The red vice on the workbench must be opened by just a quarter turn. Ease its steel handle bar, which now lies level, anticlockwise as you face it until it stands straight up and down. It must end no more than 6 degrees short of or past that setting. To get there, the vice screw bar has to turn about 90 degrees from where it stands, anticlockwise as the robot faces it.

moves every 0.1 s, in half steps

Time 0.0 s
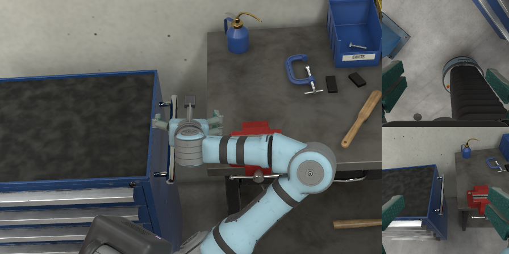C547 R470766507491551586599514502120e533737442 L313842440500600500572500570120e353803399

R500500500500500500487
R503508501497504502500
R505522504492510503474
R510542508488516503500
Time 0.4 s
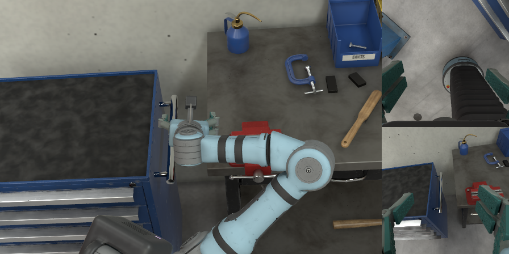C547 R471770508495554584599516496094e532737443 L314842440500600500572500570120e353803399

R517560510482524505483
R524576510479532505500
R531592510476542504481
R534604508476548504500
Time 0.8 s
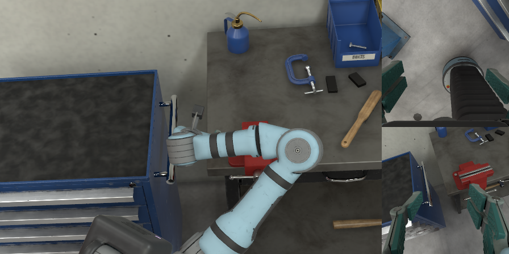C547 R475784510509565575595518473073e529741456 L314842440500600500572500570120e353803399

R538610506481550503482
R542616501485550503500
R541618496489548502482
R540620492495546503500
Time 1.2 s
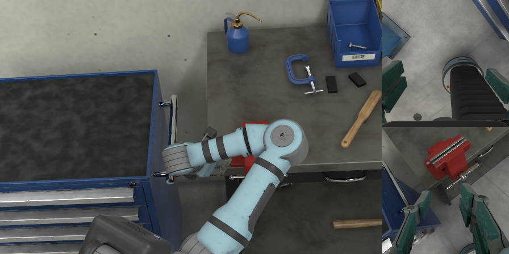C547 R484813511534574558575516436043e524754473 L313842440500600500572500570120e353803399

R541618489503544505500
R540612487513540508500
R541608489524536510500
R539596493532530515500
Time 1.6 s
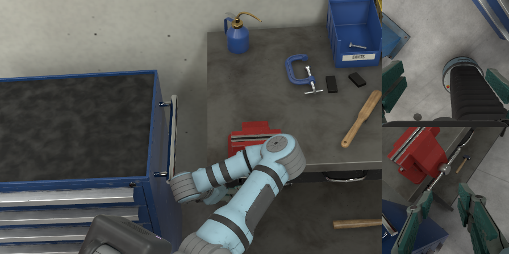C547 R493837510545569557554530421042e524774480 L313842440500600500572500570120e353803399

R538578496537526519500e519576489
R534562496539520522500e505536497
R528552498541514525500e532566466
R524540500540512526500e554598434
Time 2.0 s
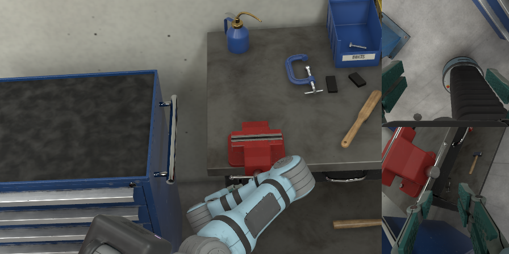C547 R500850510543558569535560428042e528789476 L313842440500600500572500570120e353803399

R527532501542512527500e550584425
R532524505545508527500e542558433
R533516506547506526500e536544432
R534508511547502523500e533540427
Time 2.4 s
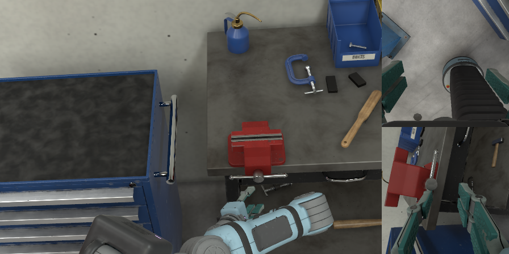C547 R507855511538540583517586451042e538803461 L314842440500600500572500570120e353803399

R535504512549500522500
R536500510548498521500
R533498506543496517500
R528498505537494511500
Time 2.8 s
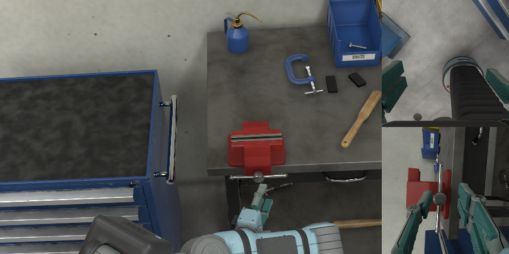C547 R515855514533515593504598482042e542811446 L314842440500600500572500570120e353803399

R521500503532492508500
R516502502526492506500
R511504498518494505500
R507504496509496503500
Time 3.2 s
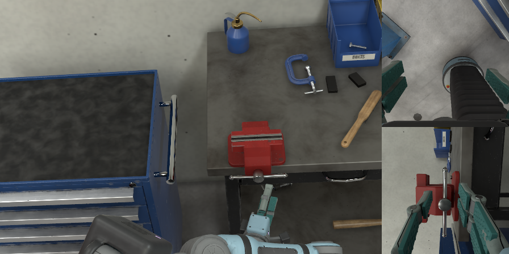C547 R518856514529501596500600499042e542817438 L314842440500600500572500570120e353803399

hold
hold
hold
R505500518
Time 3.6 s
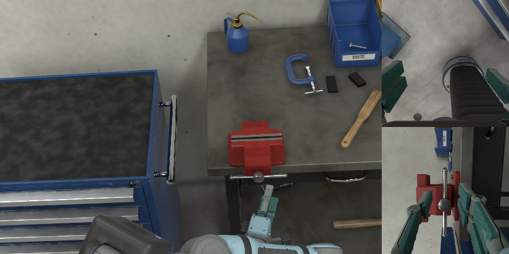C547 R518856514528500596500600500042e542817436 L313842440500600500572500570120e353803399

R511498538500498500500
R515498555
R515498562
R513498551
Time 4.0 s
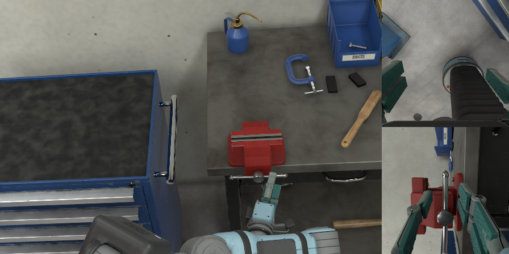C547 R522856526527500596500600500042e541814445 L314842440500600500572500570120e353803399

R509500535499500498485
R506500515
R502498506500500500460
R501498502499500496500
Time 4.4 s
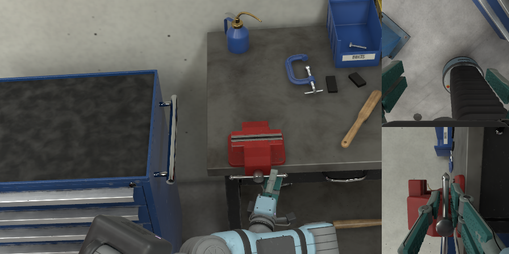C547 R523856530527499596501600500010e541813448 L313842440500600500572500570120e353803399

R500496500499500491500
R500494500498502487500
R500492500499502481500
R499490498500500476500
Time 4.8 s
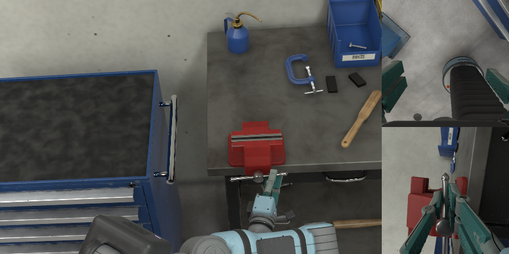C547 R523854530527497596513599500010e540813448 L313842440500600500572500570120e353803399

R497488499500500471500
R497488499499500467500
R496486501501500463500
R494486499500500464500
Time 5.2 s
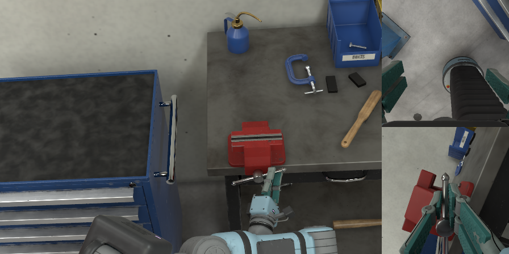C547 R522852530525490596538592500010e540815447 L314842440500600500572500570120e353803399

R493486500499500462500
R493488500500500464500
R493488500501500463500
R490488500500500464500
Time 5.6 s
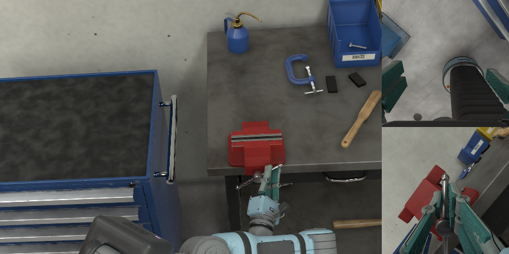C547 R520849530522484596563578499010e540816446 L313842440500600500572500570120e353803399

R490488500499500462500
R490490500500500464500
R488490501501500463500
R487490499501500463500
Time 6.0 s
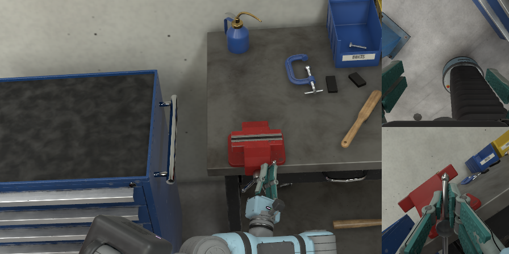C547 R518847530516478596583556499010e540817446 L314842440500600500572500570120e353803399

R487492499500500464500
R487492499500500464500
R486494500500498464500
R486494500499498462500
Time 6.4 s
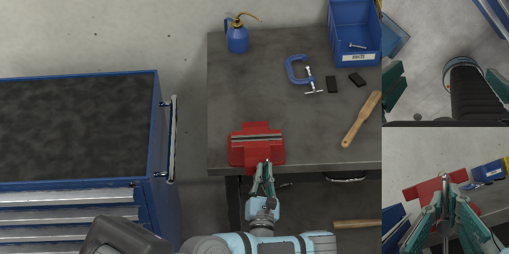C547 R515846529509475596595530499010e540816445 L314842440500600500572500570120e353803399

R486494500500500464500
R486496500499500467500
R487496499500500471500
R490498500500500476500
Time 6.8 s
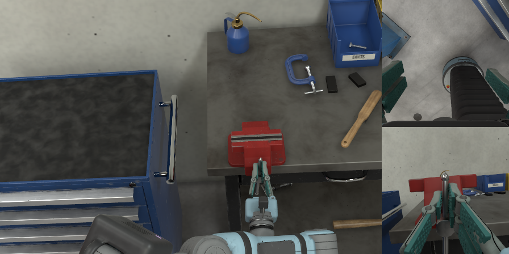C547 R513845529504475597600509498010e540816445 L314842440500600500572500570120e353803399

R491498501500500483500
R496498501500500490500
R497498499
hold
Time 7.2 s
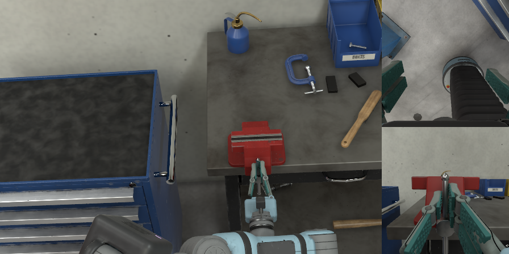C547 R512845529502474597600500498010e540816445 L314842440500600500572500570120e353803399

hold
R499498498500500500532
R498500497500500500540
R499502491500500500540
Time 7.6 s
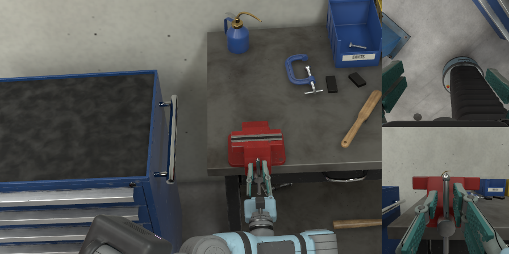C547 R512845529501474597600499498025e540816445 L313842440500600500572500570120e353803399

R499504481501500502535
R500510461
R501514444
R500516432500498500500
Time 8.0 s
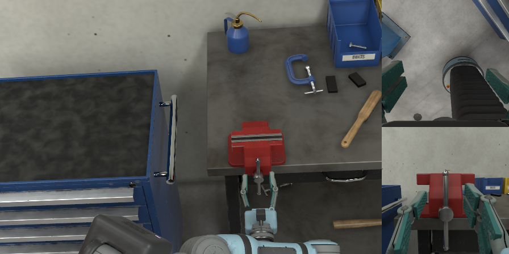C547 R512847521502474597600500498060e541818439 L314842440500600500572500570120e353803399

R500516432
R500514447
R500510464
R500506483
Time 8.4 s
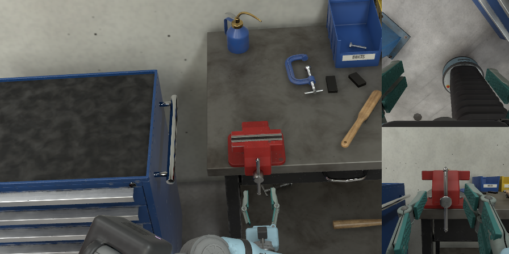C547 R512850509501474597600500499060e542820429 L313842440500600500572500570120e353803399

hold
R500500500
hold
hold
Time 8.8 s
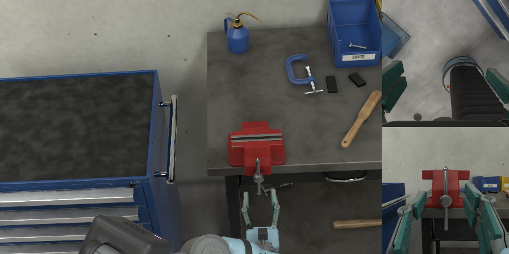C547 R512851509501474597600500499060e542820428 L313842440500600500572500570120e353803399

hold
hold
hold
hold
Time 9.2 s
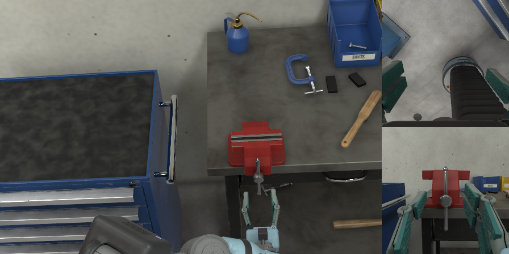C547 R512851509501474597600500499060e542820429 L313842440500600500572500570120e353803399

done
